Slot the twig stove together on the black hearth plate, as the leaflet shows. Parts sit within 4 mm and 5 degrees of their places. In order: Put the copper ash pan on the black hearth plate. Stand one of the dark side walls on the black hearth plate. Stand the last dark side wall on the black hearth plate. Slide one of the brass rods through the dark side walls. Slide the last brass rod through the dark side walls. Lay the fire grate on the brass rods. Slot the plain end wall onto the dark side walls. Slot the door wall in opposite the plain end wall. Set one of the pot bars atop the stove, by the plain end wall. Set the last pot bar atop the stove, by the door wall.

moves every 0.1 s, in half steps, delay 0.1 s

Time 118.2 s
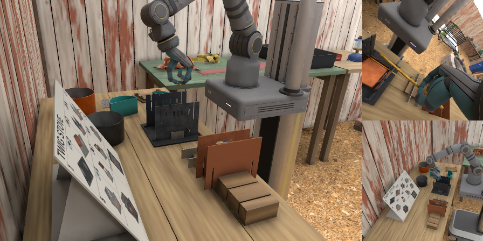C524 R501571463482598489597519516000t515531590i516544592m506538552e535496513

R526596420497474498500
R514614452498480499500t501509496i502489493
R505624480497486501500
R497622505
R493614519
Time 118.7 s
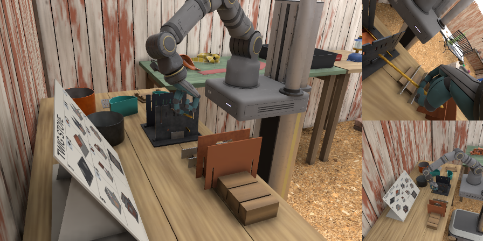C524 R505592450485598485593519531000t515531591i516543592m506538552e529508502

R492590521e484532484
R493566519
R495538513
hold
hold
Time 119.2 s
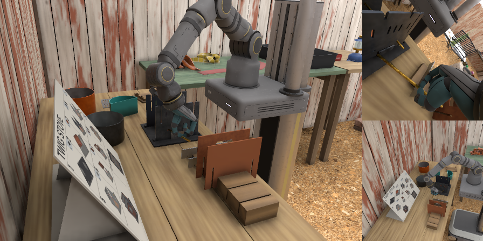C524 R504608453485598484593519532000t515531591i516543592m506538552e526513500

hold
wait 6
R497502505501504498500
R495504509501506498500
R492504509502508497500
R493502508501506498500
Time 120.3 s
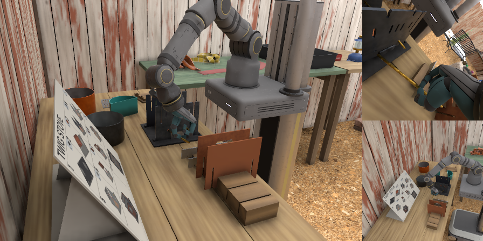C524 R503609454485598485594519530000t515531591i516543592m506538552e526513501

hold
hold
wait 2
R500500504
R499500506500502500500
R498500508
